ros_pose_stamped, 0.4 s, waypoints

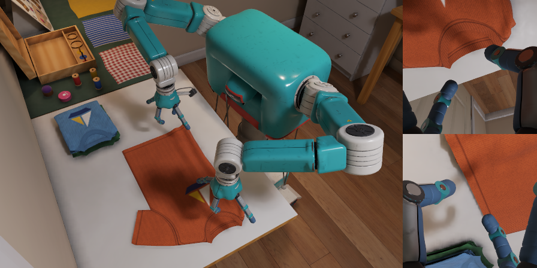R 389 -73 103, 0 -1 -100, 97 23 0, 43, tips 0 -28 123, 91 0 113, 0 28 123, -96 0 109. L 452 309 112, 0 1 -100, -98 -20 0, 44, tips 0 29 123, 96 0 108, 0 -29 123, -96 0 109. Base. Camera 803 655 982, -40 -51 -76, -80 61 0
right_pose: {position: {x: 0.3889, y: -0.0732, z: 0.1035}, orientation: {x: 0.620, y: 0.785, z: -0.002, w: 0.003}}
right_gripper: {position: 0.0430}
right_thumb: {thumb_x: 0.0000, thumb_y: -0.0281, thumb_z: 0.1230}
right_index: {index_x: 0.0910, index_y: 0.0000, index_z: 0.1130}
right_middle: {middle_x: 0.0000, middle_y: 0.0283, middle_z: 0.1228}
right_ring: {ring_x: -0.0960, ring_y: 0.0000, ring_z: 0.1087}
left_pose: {position: {x: 0.4516, y: 0.3091, z: 0.1122}, orientation: {x: -0.776, y: 0.631, z: 0.003, w: 0.003}}
left_gripper: {position: 0.0442}
left_thumb: {thumb_x: 0.0000, thumb_y: 0.0288, thumb_z: 0.1234}
left_index: {index_x: 0.0960, index_y: 0.0000, index_z: 0.1082}
left_middle: {middle_x: 0.0000, middle_y: -0.0287, middle_z: 0.1231}
left_ring: {ring_x: -0.0961, ring_y: 0.0000, ring_z: 0.1086}
base: {forward: 0.0000, left: 0.0000, turn_left: 0.000}

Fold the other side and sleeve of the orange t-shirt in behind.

right_pose: {position: {x: 0.3906, y: -0.0883, z: 0.0902}, orientation: {x: 0.412, y: 0.911, z: -0.002, w: 0.002}}
right_gripper: {position: 0.0422}
right_thumb: {thumb_x: 0.0000, thumb_y: -0.0270, thumb_z: 0.1230}
right_index: {index_x: 0.0960, index_y: 0.0000, index_z: 0.1090}
right_middle: {middle_x: 0.0000, middle_y: 0.0270, middle_z: 0.1229}
right_ring: {ring_x: -0.0958, ring_y: 0.0000, ring_z: 0.1092}
left_pose: {position: {x: 0.4643, y: 0.3076, z: 0.1094}, orientation: {x: -0.904, y: 0.428, z: 0.001, w: 0.000}}
left_gripper: {position: 0.0424}
left_thumb: {thumb_x: 0.0000, thumb_y: 0.0279, thumb_z: 0.1234}
left_index: {index_x: 0.0960, index_y: 0.0000, index_z: 0.1081}
left_middle: {middle_x: 0.0000, middle_y: -0.0283, middle_z: 0.1231}
left_ring: {ring_x: -0.0963, ring_y: 0.0000, ring_z: 0.1084}
base: {forward: -0.0001, left: 0.0000, turn_left: 0.000}
